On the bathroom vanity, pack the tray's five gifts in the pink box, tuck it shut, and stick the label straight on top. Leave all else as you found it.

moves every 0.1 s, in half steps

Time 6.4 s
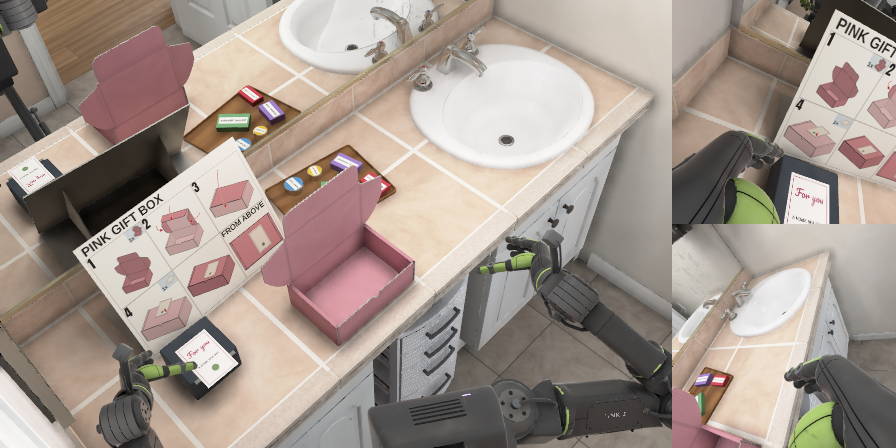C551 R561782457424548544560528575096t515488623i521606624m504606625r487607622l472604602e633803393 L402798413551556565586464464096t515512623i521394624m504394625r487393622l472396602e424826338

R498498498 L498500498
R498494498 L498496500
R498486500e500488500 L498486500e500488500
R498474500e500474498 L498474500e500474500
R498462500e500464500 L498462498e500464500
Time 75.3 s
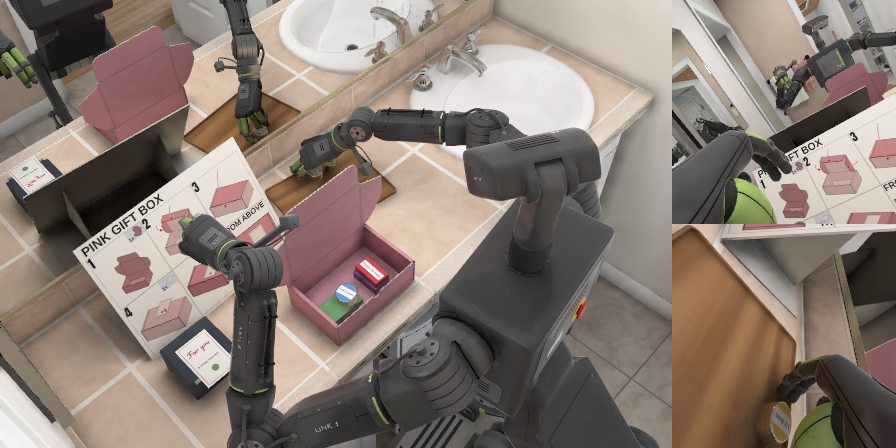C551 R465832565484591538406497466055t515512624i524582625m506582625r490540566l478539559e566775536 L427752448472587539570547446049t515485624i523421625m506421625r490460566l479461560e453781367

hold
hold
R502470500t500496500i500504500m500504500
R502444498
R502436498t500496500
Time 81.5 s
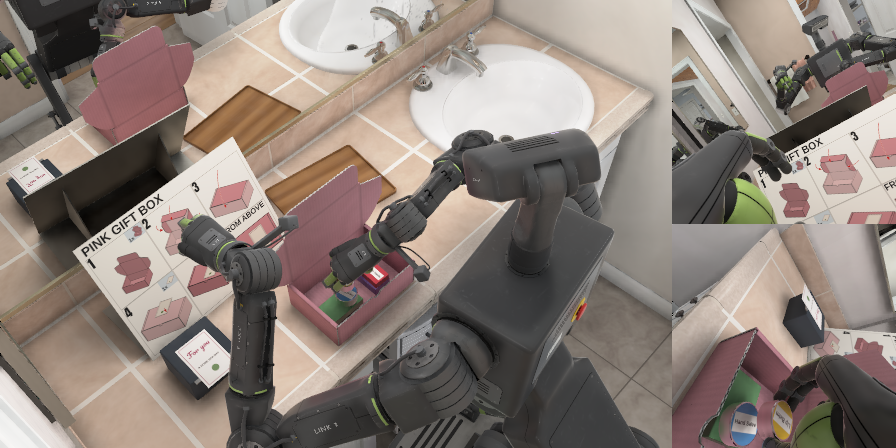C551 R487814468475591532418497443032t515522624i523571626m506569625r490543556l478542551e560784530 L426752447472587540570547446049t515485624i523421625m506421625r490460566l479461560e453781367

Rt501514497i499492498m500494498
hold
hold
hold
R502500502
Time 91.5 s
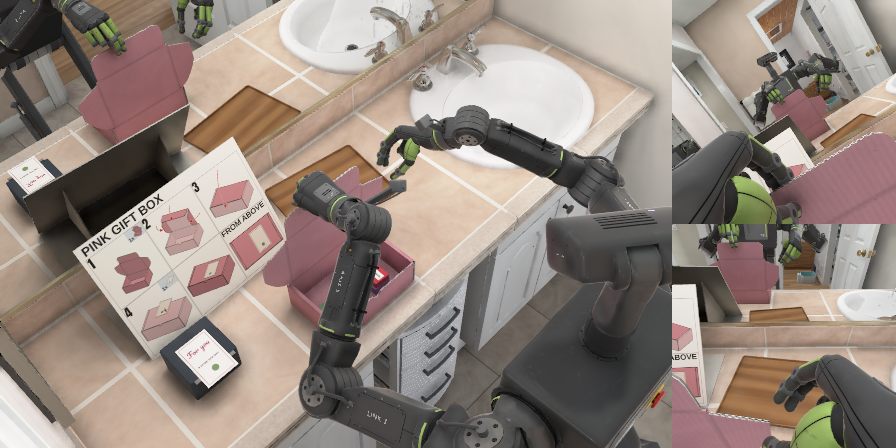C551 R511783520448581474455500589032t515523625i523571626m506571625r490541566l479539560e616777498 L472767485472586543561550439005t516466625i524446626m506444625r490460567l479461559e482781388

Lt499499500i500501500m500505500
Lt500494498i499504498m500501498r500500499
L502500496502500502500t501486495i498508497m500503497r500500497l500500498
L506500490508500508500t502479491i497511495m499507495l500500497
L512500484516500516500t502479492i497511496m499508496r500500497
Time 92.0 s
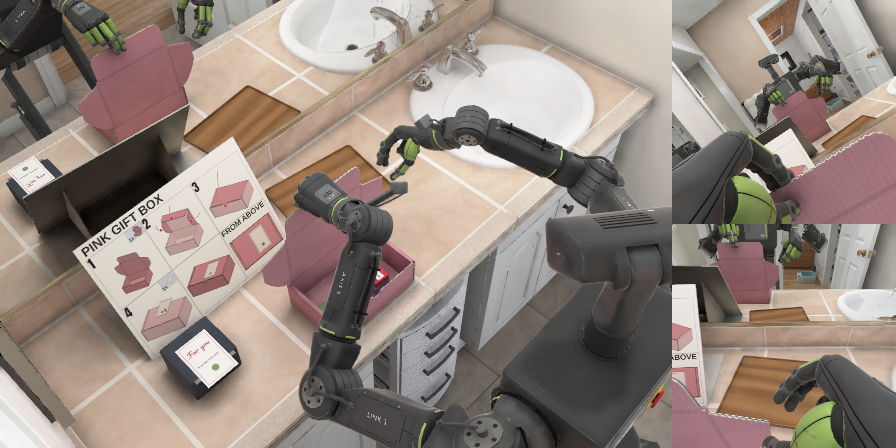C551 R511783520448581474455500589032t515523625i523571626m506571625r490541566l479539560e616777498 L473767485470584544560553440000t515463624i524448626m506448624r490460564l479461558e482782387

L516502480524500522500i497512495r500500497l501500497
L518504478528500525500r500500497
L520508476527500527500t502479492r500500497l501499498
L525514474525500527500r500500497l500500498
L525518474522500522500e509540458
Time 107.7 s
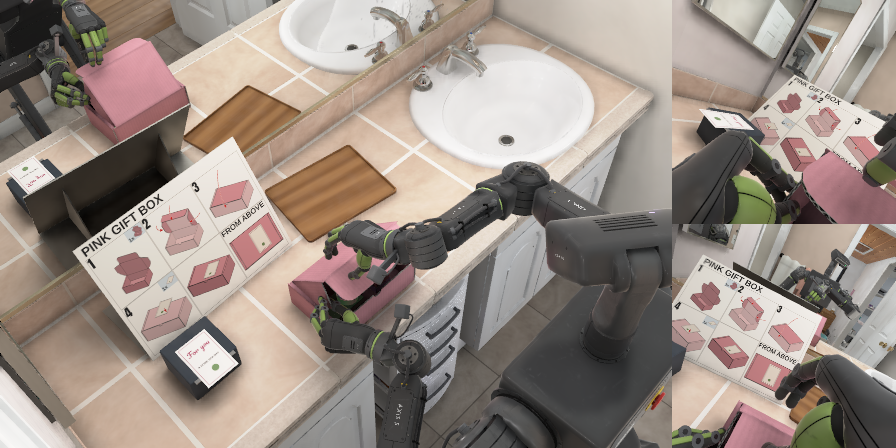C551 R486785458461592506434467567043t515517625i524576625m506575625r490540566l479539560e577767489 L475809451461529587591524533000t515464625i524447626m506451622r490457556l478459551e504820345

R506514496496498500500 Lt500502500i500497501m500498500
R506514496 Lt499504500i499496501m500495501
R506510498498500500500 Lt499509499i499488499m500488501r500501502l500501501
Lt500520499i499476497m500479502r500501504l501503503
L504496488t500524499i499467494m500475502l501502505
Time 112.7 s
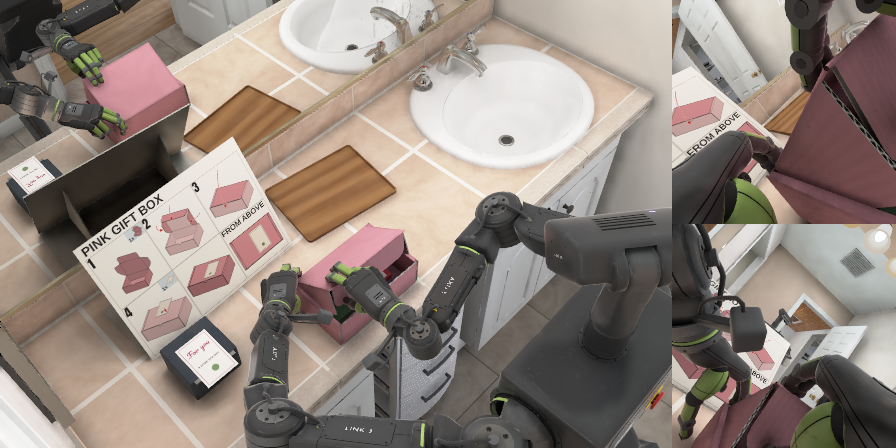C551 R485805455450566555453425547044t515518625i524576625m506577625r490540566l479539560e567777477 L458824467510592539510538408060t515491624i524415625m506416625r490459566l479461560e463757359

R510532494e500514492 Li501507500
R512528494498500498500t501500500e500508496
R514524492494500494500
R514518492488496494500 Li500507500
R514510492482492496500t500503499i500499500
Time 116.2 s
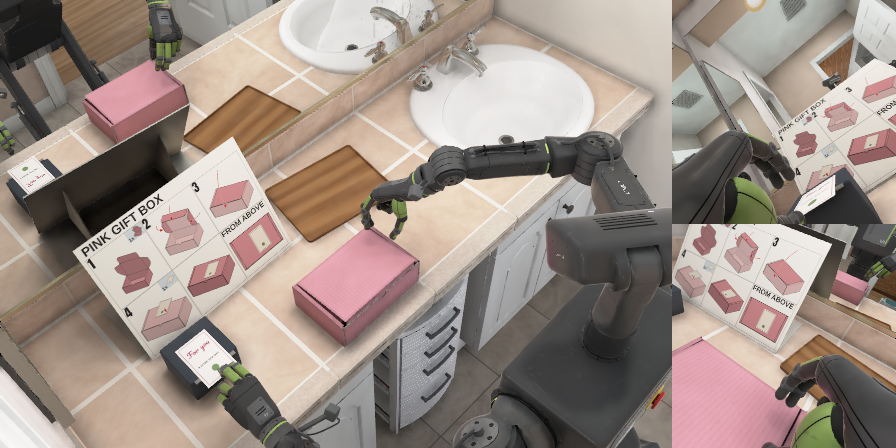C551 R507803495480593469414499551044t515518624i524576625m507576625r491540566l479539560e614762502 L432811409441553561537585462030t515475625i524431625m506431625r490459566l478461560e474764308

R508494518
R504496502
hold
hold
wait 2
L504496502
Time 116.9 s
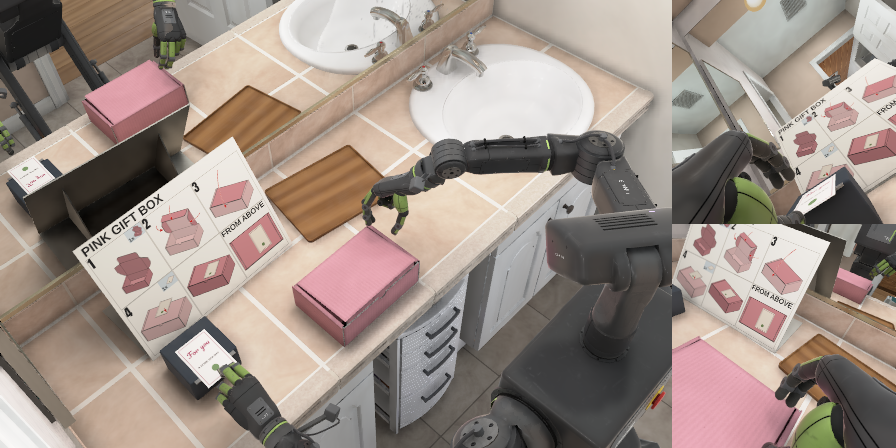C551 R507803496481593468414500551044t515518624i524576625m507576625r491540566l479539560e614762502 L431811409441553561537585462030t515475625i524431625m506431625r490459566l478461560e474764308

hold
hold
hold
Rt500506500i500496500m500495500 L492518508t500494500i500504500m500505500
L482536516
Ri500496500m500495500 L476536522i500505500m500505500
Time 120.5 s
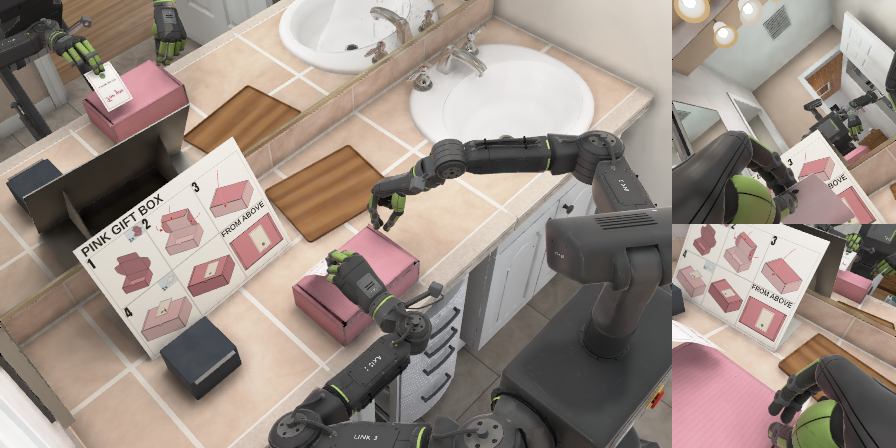C551 R507803496481593468414500551004t515537624i524556626m506557625r490540566l479539560e615762502 L484791464441553561537585462000t515457623i523446625m507446624r490458556l478459551e472781368

L579498570e550520599
L559512553500500500500e545518573
L537524533
L518518512
hold
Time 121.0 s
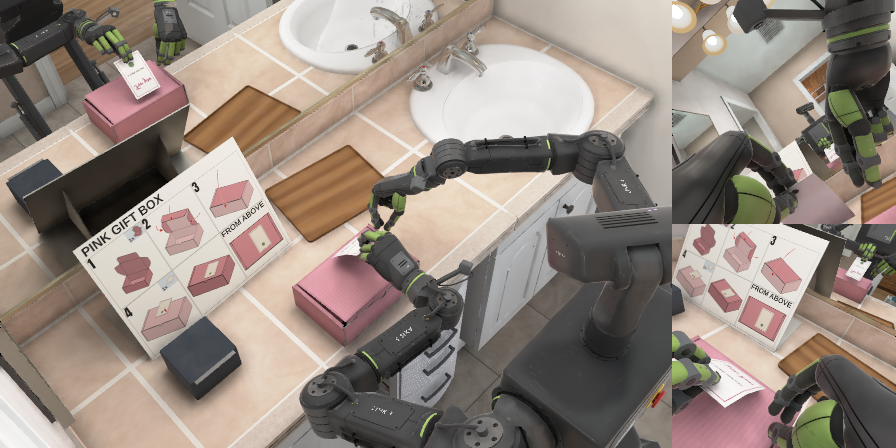C551 R508803496481593468414500551004t515537624i524556626m506557625r490540566l479539560e615762502 L498795477440553560537585462000t515457623i523446625m507446624r490458556l478459551e482786384

hold
hold
hold
hold
L498498496
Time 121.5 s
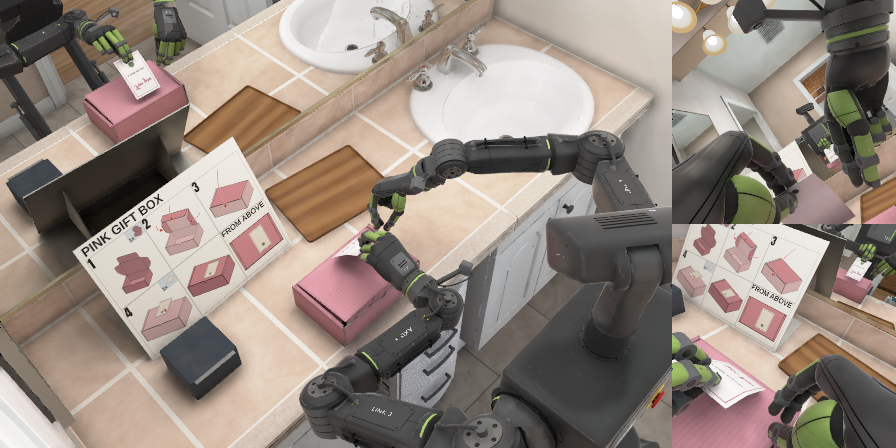C551 R507803496481593468414500551004t515537624i524556626m506557625r490540566l479539560e615762502 L498795477441553560537585462000t515457623i523446625m507446624r490458556l478459551e481786384

R498498496 L496498494
hold
hold
hold
L494508502500502500500
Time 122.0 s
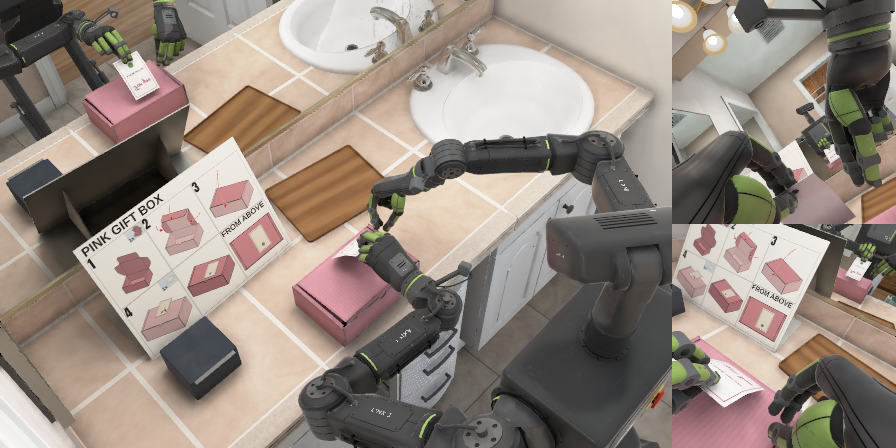C551 R507803496481593468414500551004t515537624i524556626m506557625r490540566l479539560e614762502 L497795477441553560537585462000t515457623i523446625m507446624r490458556l478459551e481786383

L490518506500506500500
L496520498
L508516490
L514518484
L516522482
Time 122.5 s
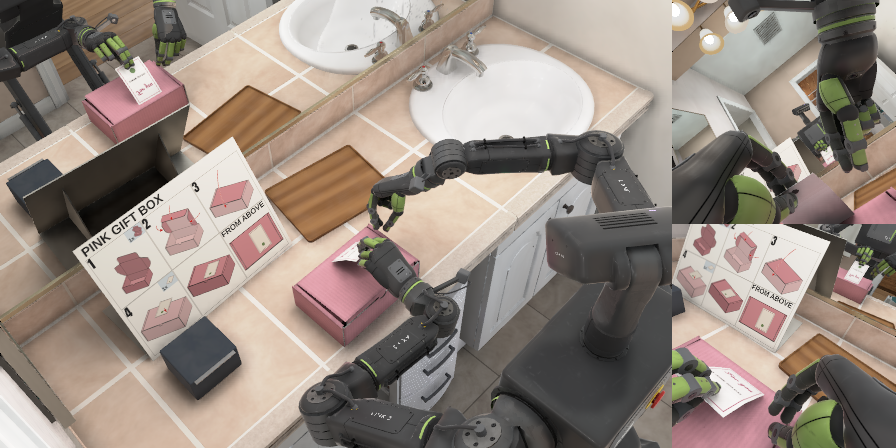C551 R507803496481593468414500551004t515537624i524556626m506557625r490540566l479539560e614762502 L498800476442553562536585461000t515457623i523446625m507446624r490458556l478459551e481788381

L514524482e506510498
R496498494 L514526484t501488496i498508496m499507497r500499500
R474504475 L512528486
R449512457 L510530488
R431520445e426510487 L506528490
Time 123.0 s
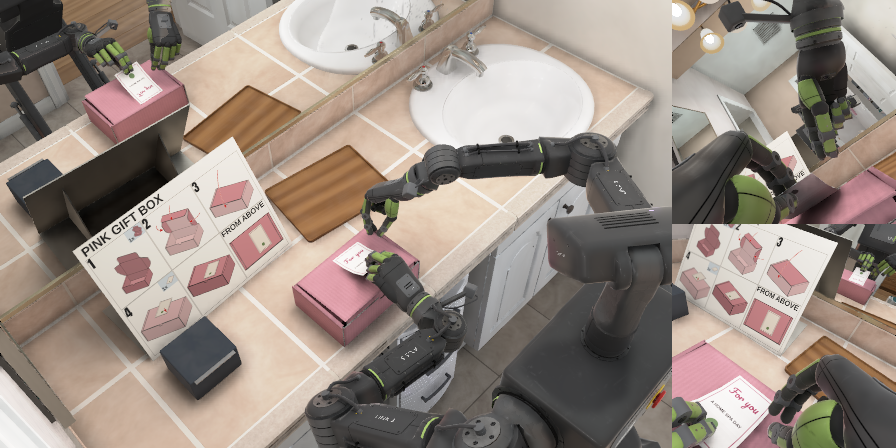C551 R502804492481593468414500550004t515537624i524556626m506557625r490540566l479539560e609763501 L501808473442553562536585461000t515457624i523446625m507446625r490458556l478459551e483792380

R431530445500500500500e428512483 L504524490
R457538463e454518485 L504512494
R486542484
R500534496
R502522498 L502498498
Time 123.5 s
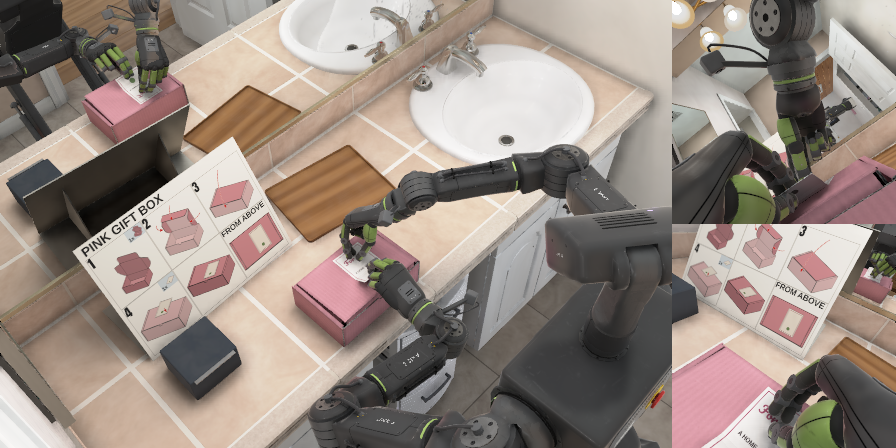C551 R492813484481593468414500550004t515537624i524556626m506556625r490540566l479539560e599767498 L502812472442553562536585461000t515457624i523446625m507446625r490457556l478459551e484794380

hold
R504514498
hold
Rm500502502
hold
Rm500503503 Lt499506501i500497501m501496500l501500500
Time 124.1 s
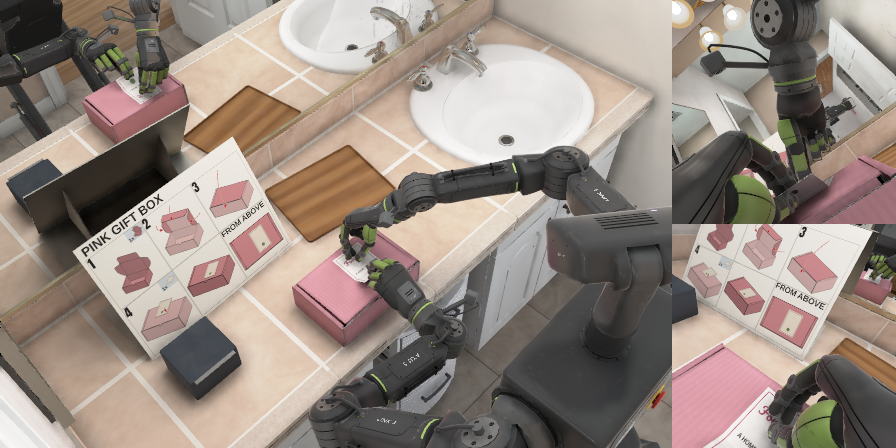C551 R491814484480593468414499550003t515537624i524556626m506555624r490540566l479539560e599767498 L502812472442553562536585461000t515457624i523447624m507447625r490457556l478459551e485794380

Lt499507501
Rm500504503 Lt499506500i499496500m502496500
Lt498504499i499496500m501496499
Rm500505503 Lt499500499i500497500m500496500
Lt499495499i501497500m500496500
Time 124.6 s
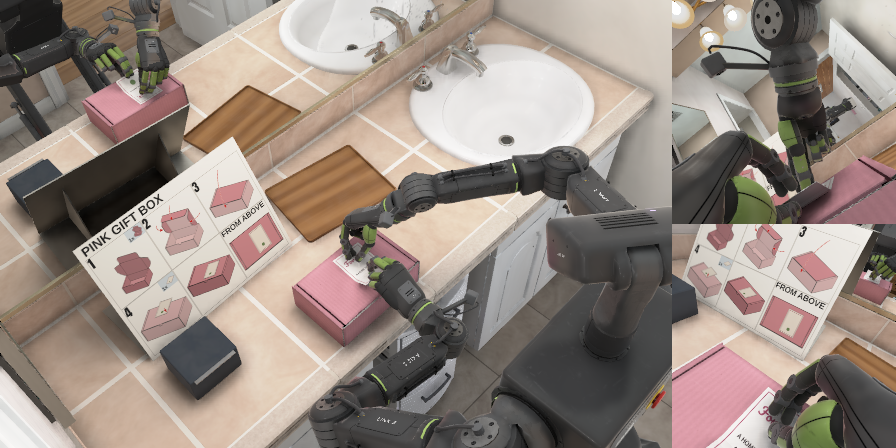C551 R491814484480593468414499550003t515537624i524556626m506554624r490540566l479539560e599768498 L502812472442553562536585461010t515466624i522442625m508441624r490457556l479459551e485794380

Rm500506504 Lt500492499i501497500m500496500
Lt499494500i501497500m500496499
Rm500507504 Lt499495500i501497500m500496500
Lt499494500i501497500m501495501
Lt499494499i500497500m501494501
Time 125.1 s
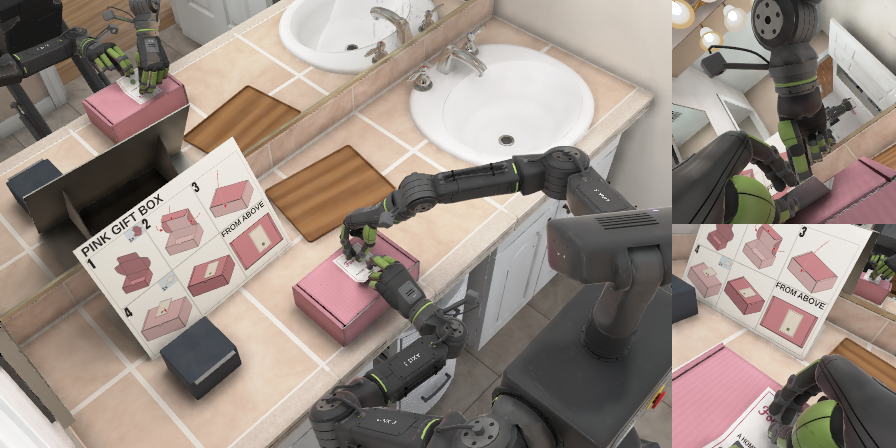C551 R492814484480593468414499550003t515537624i524556626m506555625r490540566l479539560e599768498 L502812472442553562536585461009t514460625i524438625m508435624r490457556l479459551e485794380

Lt499496499i500497500
Rm500508504 Lt497506500i500497499m501495500
R504510498 L502498496i501497499
R504508498 L506498490t497506500i501497499
R504504498m500508503 L510498486t497506500i501495500
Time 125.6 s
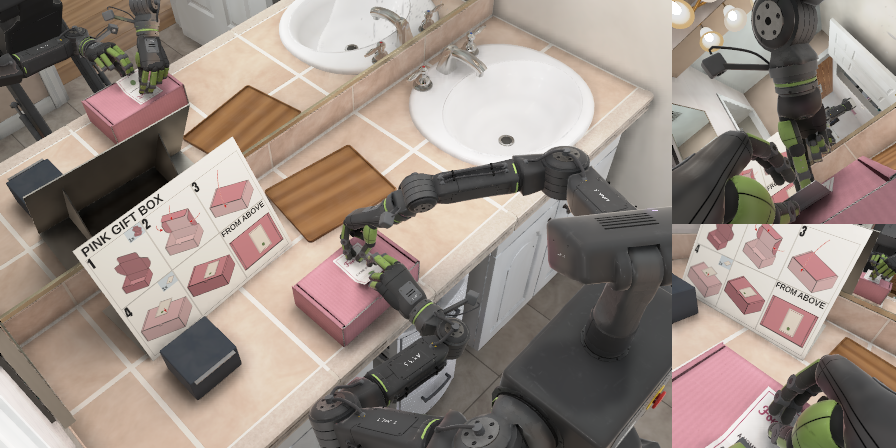C551 R492814484480593468414499550004t515537624i524556626m506555625r490540566l479539560e599768498 L502812471442553562536585461020t513466626i524433624m510428625r490457556l479459551e485794379

L512496484i500495500
Rm500508503 L512496484t498498498i500496500
L514496484t499490497
L514496484t500486496e500500502
L512498486t503490499i499499501m498499501e500500502
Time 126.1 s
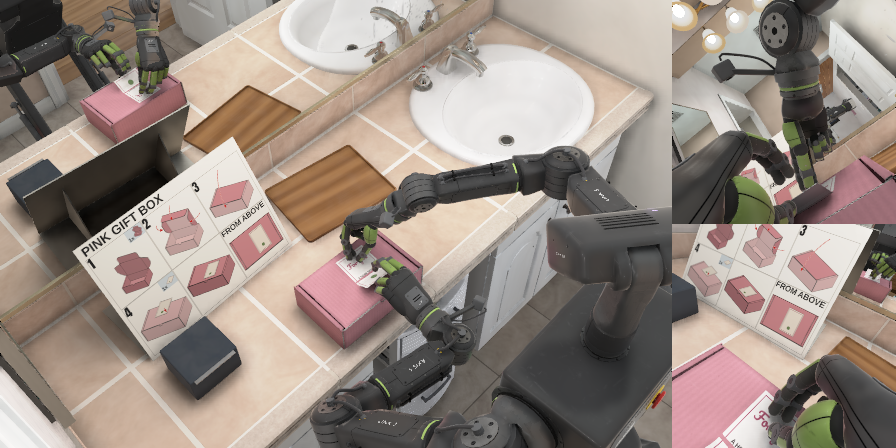C551 R492814484481593468414499550005t515537624i524556626m506558626r490540566l479539560e599768498 L506812468442553562536585461018t511461623i525428624m510428625r490457556l479459551e485795379

L510498490t504498501i498500501e500500502
Rm501505503 Lt503502502i498500501
Lt501504501i498499501m498499500
Rm501505502 Li498499501
Lt500502500m498500499
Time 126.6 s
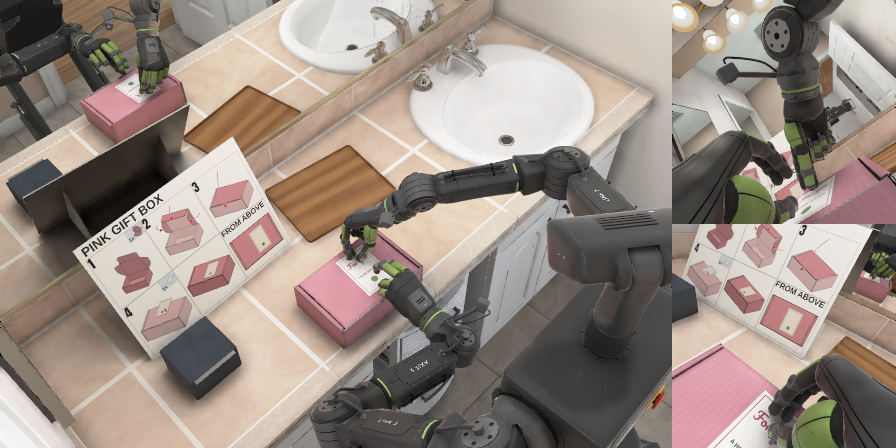C551 R492814484481593468414499550004t515537624i524556626m507557626r490540566l479539560e599768498 L507812467442553562536585461019t514460624i522426626m507426626r490457556l479459551e485795379

R500504496m500505502 L496494486t501516500i502504500m500504500r500502510l501502508
R496504494 L489480456
R494504492 L473466431
Rm500505503 L448458423t500505500r500500502e447466427
R502504488 L429458425i500501500r500500501l500500501e442450413
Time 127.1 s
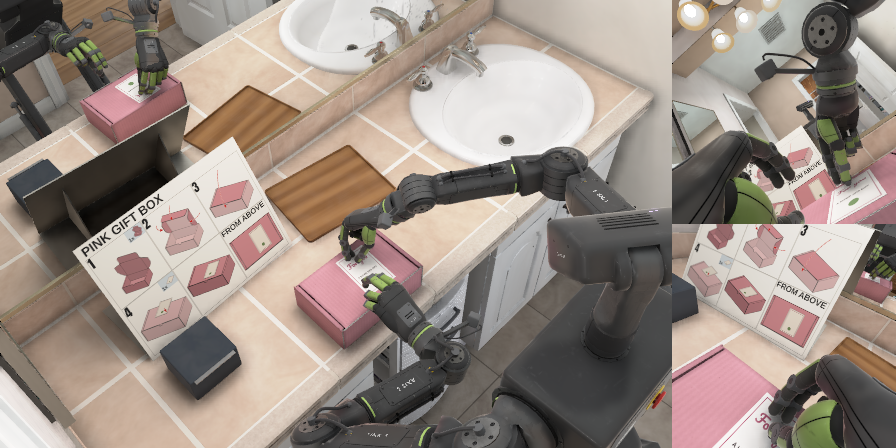C551 R491814484481593468414499551004t515537624i524556626m506557625r490540566l479539560e598768498 L499804453442553562536585461030t515475624i524430625m507430626r490459566l479461559e477791368

R512504480 L423458426e448446403
R521506474m501504502 L427460431e458446401
R527506471 L439466441e472452411
R529508469m500500501 L457474457e483462432
R529508471m500498500 L478486478e493480466
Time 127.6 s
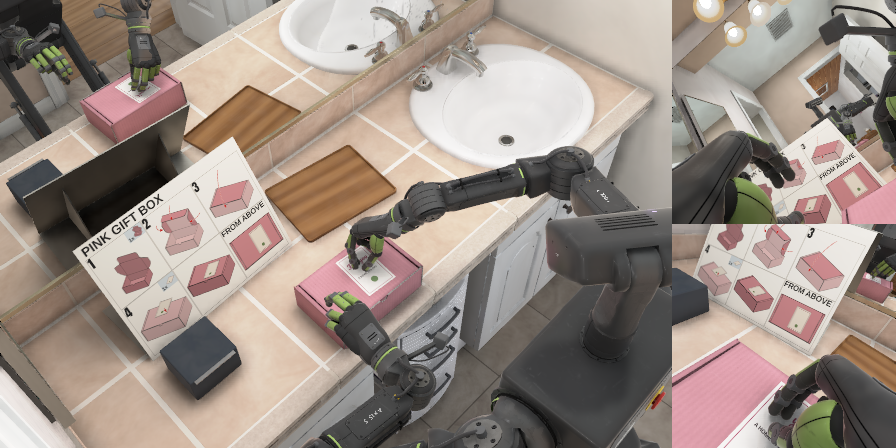C551 R496814477480593468414499551006t515537624i524556626m507561627r490540566l479539560e601768499 L482796438442553562536585461030t515476624i524431625m507430626r490460566l479461559e467778344

R529508473
R527506473m500497499
R527506473m499497499
R527506471m499497499
R527504471m499497500
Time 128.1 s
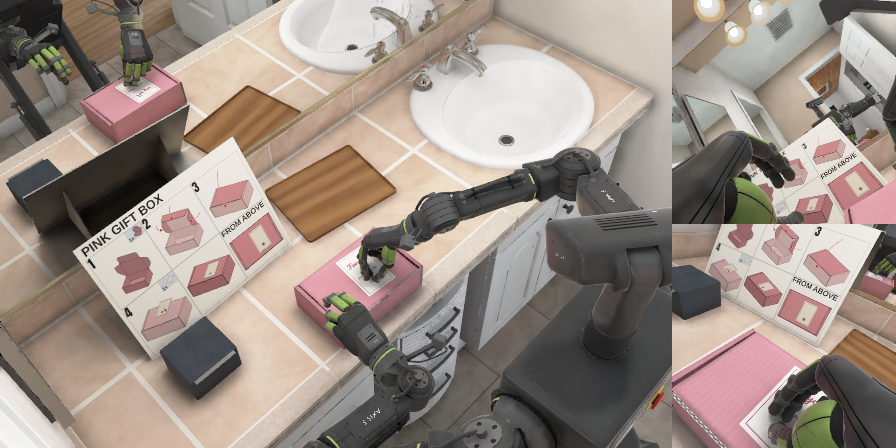C551 R502815470480593468414499550004t515537624i524556626m506557625r490540566l479539560e605770499 L482796438442553562536585461030t515476624i524431625m507430626r490460566l479461559e467778343

R527504473m500498500e512498502
R524502478
R514502486
R506502494
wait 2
Rm500501500
hold
L504498500
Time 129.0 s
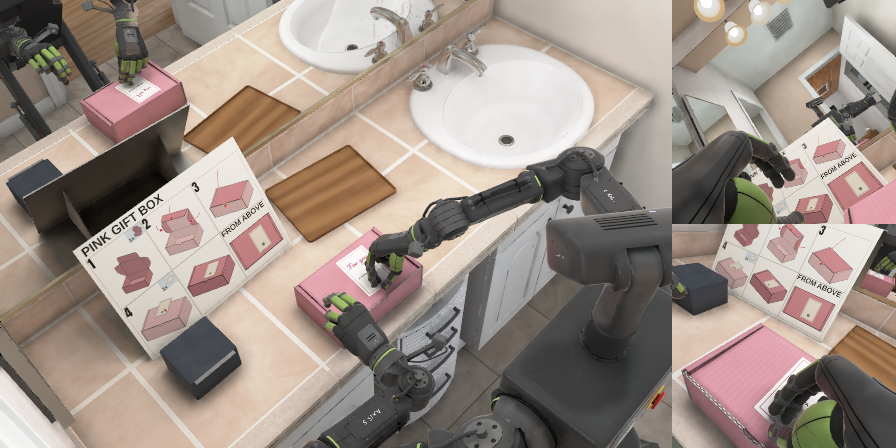C551 R505815466481593468414500550004t515537624i524556626m506556625r490540566l479539560e607770500 L482796438442553562536585461030t515476624i524431625m507430626r490460566l479461559e467777343

Rm500501501
hold
hold
R508472500t500491500i500509500m499512501
R516446506t500482500i499514500m499517500
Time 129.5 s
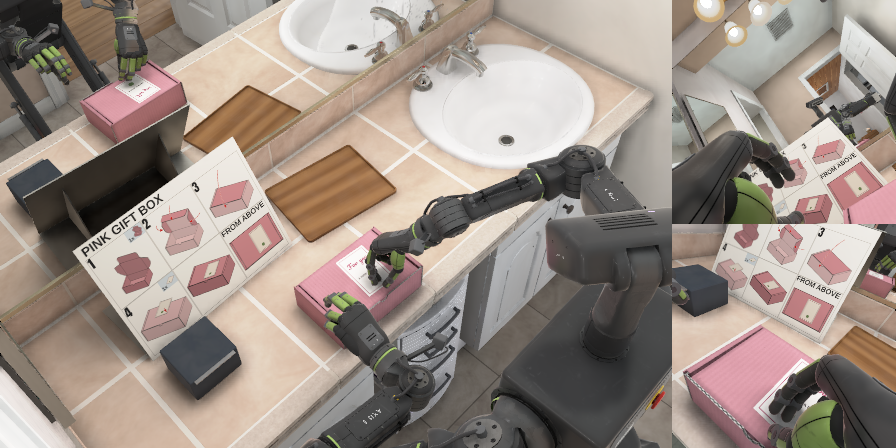C551 R506812467481593468414500550012t515533625i524560626m506562626r490540566l479539560e608769500 L482796438442553562536585461030t515476624i524431625m507430626r490460566l479461559e467778344

R540440523i499515500m500518500
R563452537i500511500m500510500
R577458544m501504500
R579460546
R577464546e588468498
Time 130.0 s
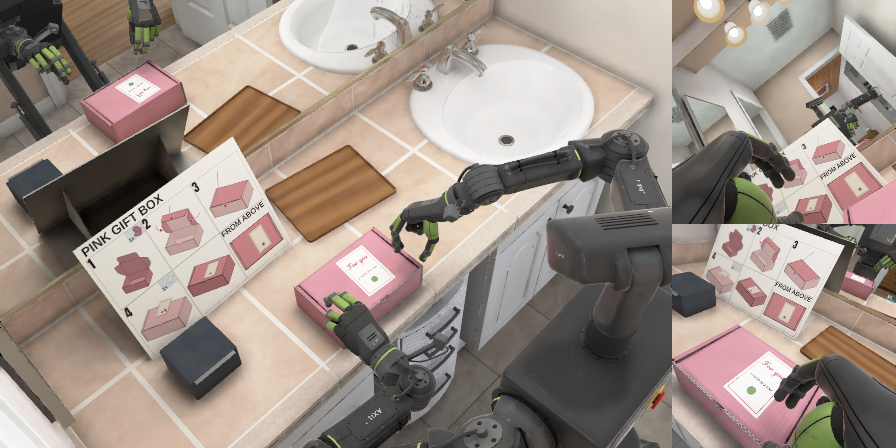C551 R524800477481593468414500551040t515519624i524574626m506575625r490540566l479539560e626761502 L483796438442553562536585461030t515476624i524431625m507430626r490460566l479461559e467778344

R573466543e582470492
R563470535e572474489
R549476527e556482489
R528486515e528494493
hold
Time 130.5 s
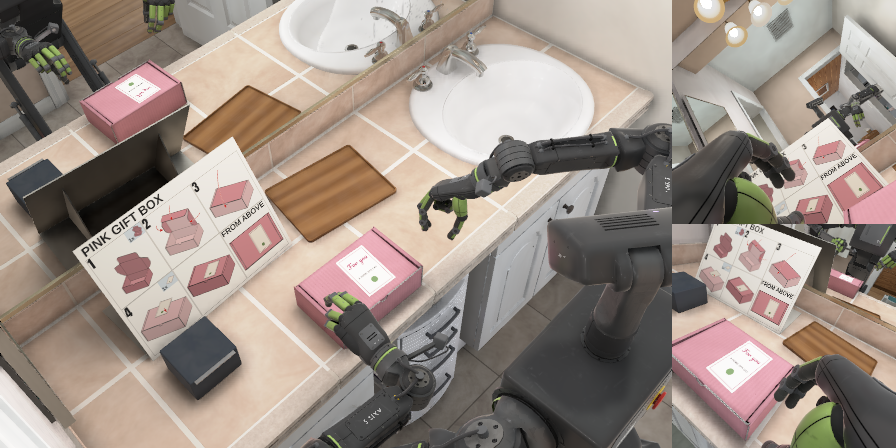C551 R537794485481593468414500550040t515519624i524574626m507575625r490540566l479539560e643756499 L483796438442553562536585461030t515476624i524431625m507430626r490460566l479461559e467778344

hold
hold
hold
hold
hold
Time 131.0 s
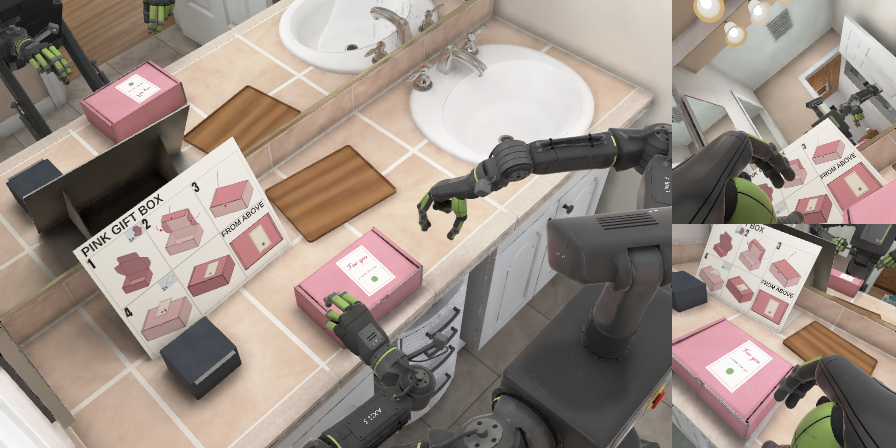C551 R536794485481593468414500550040t515519624i524574626m507575625r490540566l479539560e643756499 L483796438442553562536585461030t515476624i524431625m507430626r490460566l479461559e467778344

hold
hold
hold
hold
hold
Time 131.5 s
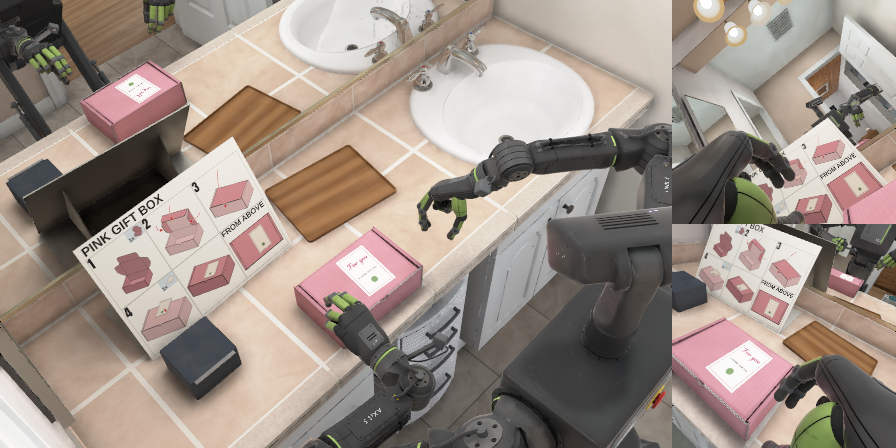C551 R536794485481593468414500550040t515519624i524574626m507575625r490540566l479539560e643756499 L483796438442553562536585461030t515476624i524431625m507430626r490460566l479461559e467778344

done
